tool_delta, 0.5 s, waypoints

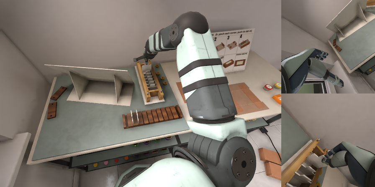R 40 511 633, 6 99 9, -12 -8 99, 0, tips 13 34 104, 14 45 105, 5 38 53, -9 37 47. L -466 321 38, 0 100 -1, 29 -1 -96, 81, tips 13 10 103, 18 -89 104, 3 -89 105, -11 -90 102. Base. Head -31 53. Camera 672, 0 80 60, 100 0 0

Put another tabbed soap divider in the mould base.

R500498524501504500500t501510496i501490496m500500500r500500500 L500500500 B500500500 E500500
